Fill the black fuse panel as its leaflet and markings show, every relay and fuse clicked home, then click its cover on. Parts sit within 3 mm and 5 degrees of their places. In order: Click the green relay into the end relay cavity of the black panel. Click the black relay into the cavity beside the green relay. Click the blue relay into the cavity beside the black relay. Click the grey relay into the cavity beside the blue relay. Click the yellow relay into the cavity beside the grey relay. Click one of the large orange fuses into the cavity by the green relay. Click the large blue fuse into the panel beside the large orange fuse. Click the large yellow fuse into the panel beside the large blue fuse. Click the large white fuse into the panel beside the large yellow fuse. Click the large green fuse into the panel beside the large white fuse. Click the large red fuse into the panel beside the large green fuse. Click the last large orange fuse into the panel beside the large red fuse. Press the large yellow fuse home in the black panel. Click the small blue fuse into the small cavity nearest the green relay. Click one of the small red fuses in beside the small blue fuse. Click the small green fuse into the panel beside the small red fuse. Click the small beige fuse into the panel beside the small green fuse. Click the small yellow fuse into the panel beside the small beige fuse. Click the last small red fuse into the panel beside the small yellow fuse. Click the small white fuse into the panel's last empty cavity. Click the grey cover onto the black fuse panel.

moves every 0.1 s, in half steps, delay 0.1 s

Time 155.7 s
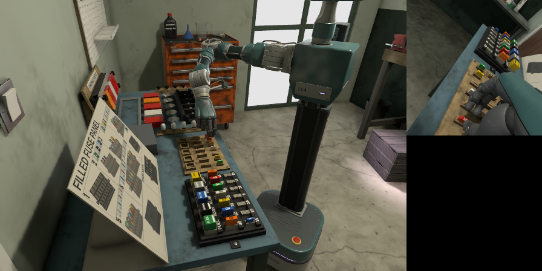C530 R506627471501600494524493403013t515533624i524561625m507561625r490541566l479539560e510568576

R503518500
R503518500
R503512500
hold
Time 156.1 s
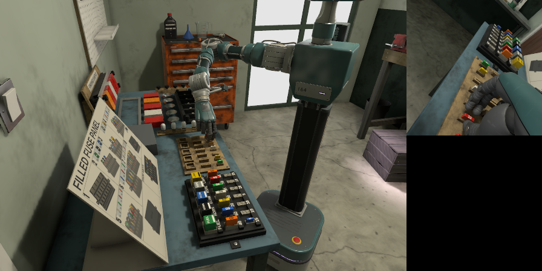C530 R506631471501600494524494403013t515533624i524561625m507561625r490541566l479539560e510568575

hold
Rt500502500i500499500m500497500
Rt500504500i500496500m500495500
hold
Rt500504500i500496500m500495500
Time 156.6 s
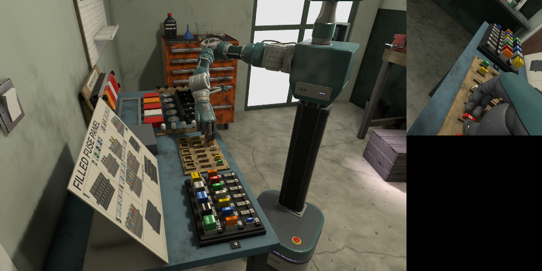C530 R506631470501600494524493403008t515535624i524559625m507557625r490541566l479539560e510568575

Rt500504500i500496500m500495500
Rt500504500i500496500m500495500
Rt500499500i500496500m500500499
Rt500504498i499499499m499498498
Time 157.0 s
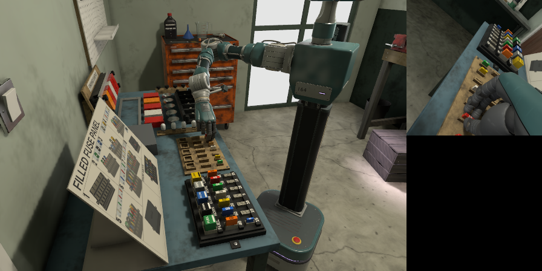C530 R506631470501600493524493403002t515537625i524556625m507554626r490541566l479539560e510568575

Rt501510496i498498498m499495497r500500497l500501498
Rt502516494i498496498m499493497l501500497
R503496500r500500497l501501497
R503478500t501513496i499494498m500493497r500500497l501501497
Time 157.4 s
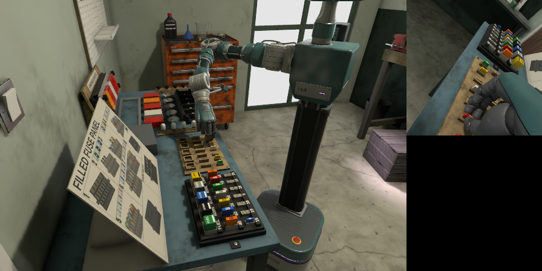C530 R506631470501600494524493403001t515539624i523556625m506554625r490541564l479539558e510568575

R504458495r500500497
R510452474r500500497l500500498
R516458448r500500497l500500498
R522476418
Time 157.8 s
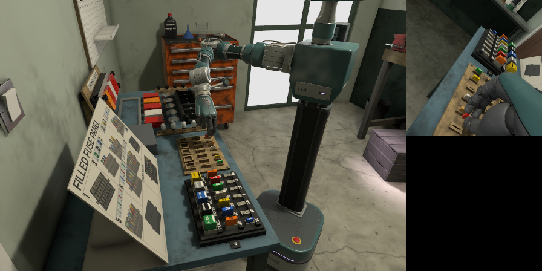C530 R507623467501600493524493403001t515539624i523555625m507553625r490541560l479540555e509567574

R525492399r500501497l500501498
R526500392e445466393
R528500392e454464385
R530498393i499495498r499501498l500501498e464468383
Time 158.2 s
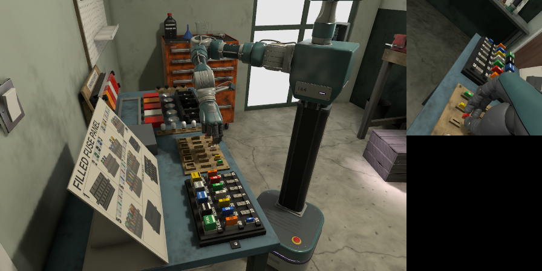C530 R512621446502600494524494403001t515539624i523555625m507553625r490541557l479541552e497561554

R527498393497500500500e474476387
R527498393e483480389
R527500393e493482384
R527500393
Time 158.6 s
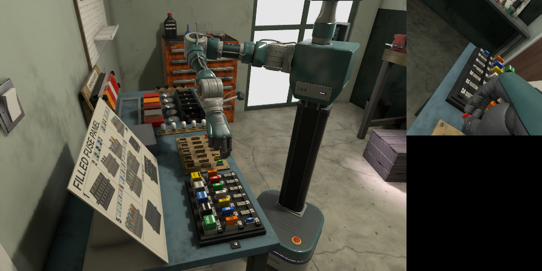C530 R517621422502600494524493403001t515539624i523555625m507553625r490542556l478542551e491555529

R526500395
R524498394
R524498394
R527500393e529506395
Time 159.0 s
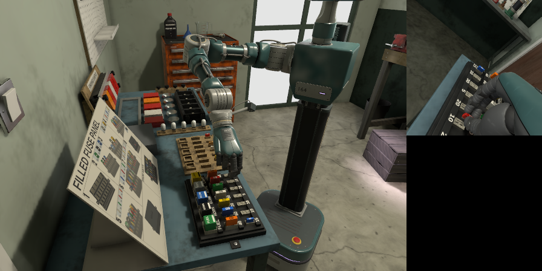C530 R523622399502600494524493403001t515539624i523555625m507553625r490542556l478542551e493553505

R524500396e535506400
R522500408499500502500
R519504424
R512512447
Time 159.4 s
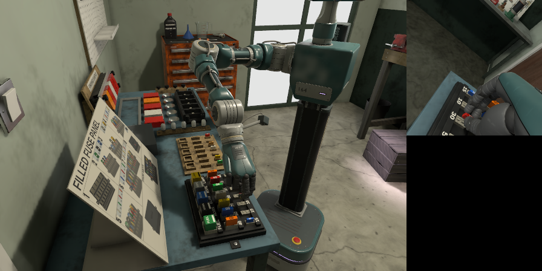C530 R528622378502600494524494403001t515539624i523555625m507553625r490542556l478542551e500554483

R506516466
R505512486
R504504495
hold
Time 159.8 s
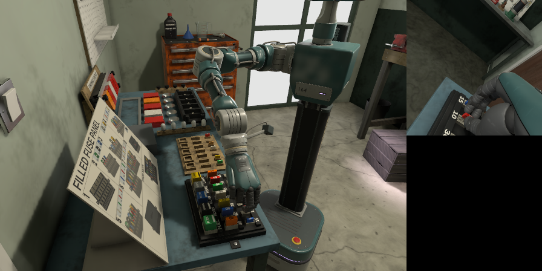C530 R529625371502600494524493403001t515539624i523555625m507553625r490542556l478542551e504558476

hold
hold
R502502501500488500500
R500502503500480500500
R499502502500484500500
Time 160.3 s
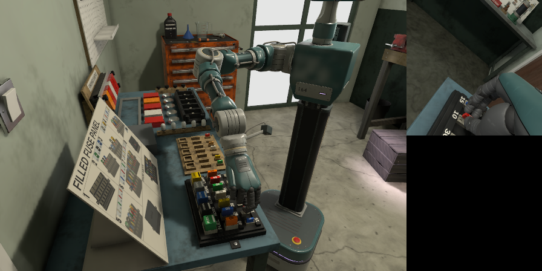C530 R529625371503600494529493405001t515539624i523555625m507553625r490542556l478542551e504559476

hold
hold
Rt500513495m499492496r500501500
hold
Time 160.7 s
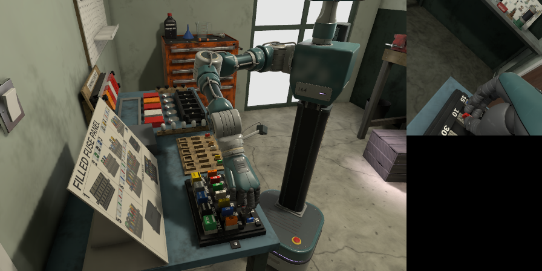C530 R529626371503600494534493406001t515539624i523555625m507553625r490542556l478542551e503562476

hold
Rt500518493i499493498m498490495
R504502501t501520492i499492497m498489494
R504508501
R504512501502500501500
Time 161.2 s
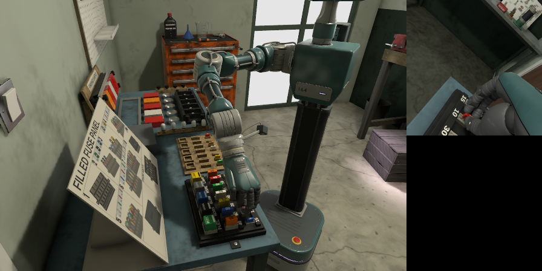C530 R529626371503600494534493406000t515539624i524555625m506553625r490543556l478542551e503562476

R503512500
R502516501
R502522501
R502524501
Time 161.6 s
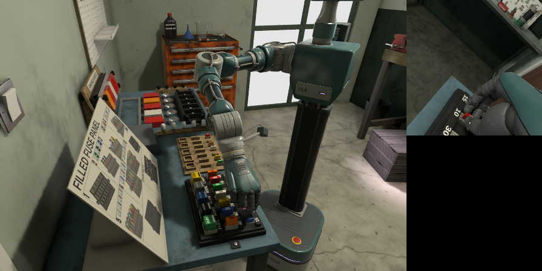C530 R529627371503600494534493406000t515539624i524555625m506553625r490543556l478542551e504563475

R502526501e501506496
R500524503
R500512503t503520492i498491497
R502498504
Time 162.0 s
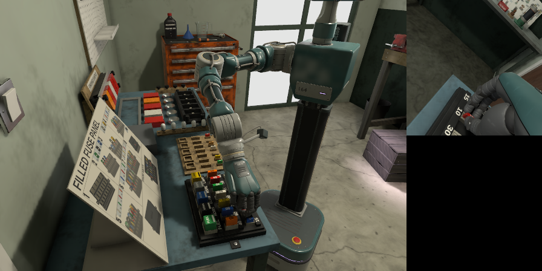C530 R529628371503600494534493406000t515539624i524555625m506553625r490543556l478542551e504563475

hold
R503498503
hold
hold
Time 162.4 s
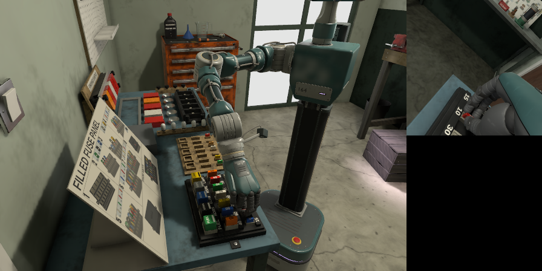C530 R529628371503600494534494406000t515539624i524555625m506553625r490543556l478542551e504562475

hold
Rt501515494i498493497m500492496
Rt500505498i499498499m500497499
Rt500499500i500501500m500501500
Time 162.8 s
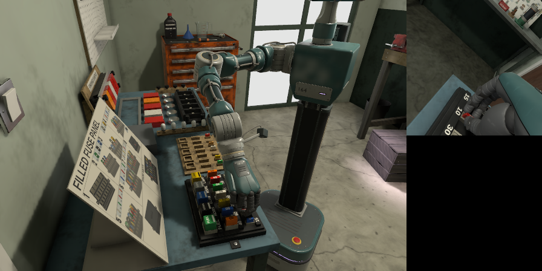C530 R529628371503600494534494406000t515539624i524555625m507553625r490543556l478542551e504562475

Rt500499500i500501500
Rt500499500i500502500m499502500
Rt500498500i500502500m500502500
Rt500496500i500504500m500504500
hold
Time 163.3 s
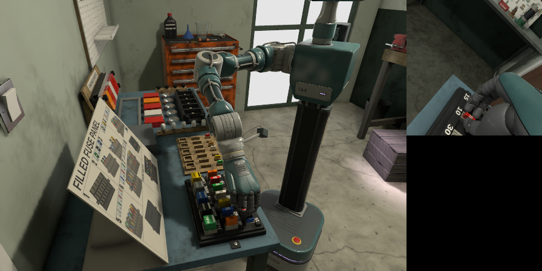C530 R529628372503600494534494406006t515536624i524558625m506556625r490543556l478542551e504562475

Rm500504500r500498504l500498504
Rr500499504l500499503
Rm500502500r500498507l501498506
Rl500500503
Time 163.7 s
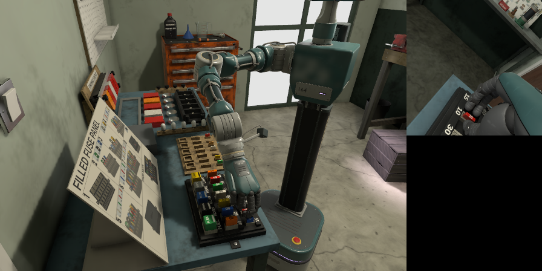C530 R529628372503600494534494406012t515533624i524561625m506560625r490541559l478540554e504562475

Rr500500504l500500503
Rr500500502l500500502
Rr500500502
R502496501
R500482506l501500501
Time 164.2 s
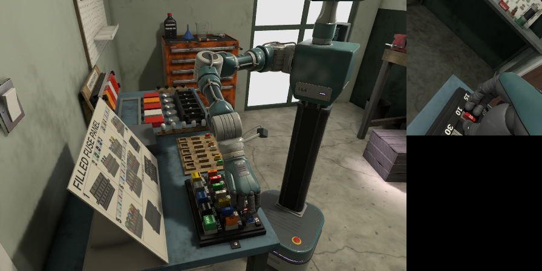C530 R529628372503600494534494406013t515533624i524561625m506561625r490540565l478540558e504562475

R498468517500502500500r500500501
R496472541
R489486565500504500500l500499501
R484494582500504500500
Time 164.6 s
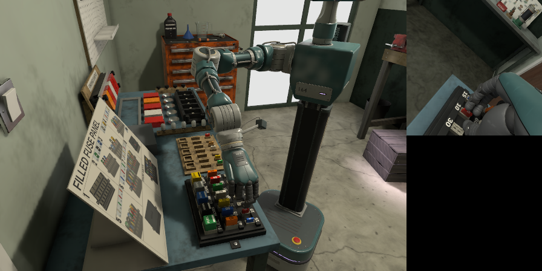C530 R528623378503600494533494406013t515533624i524561625m506561625r490540566l479540559e501559480

R482496593500504500500e467482583
R482500599500504500500e472482587
R484500597500504500500
R484500597501504498500
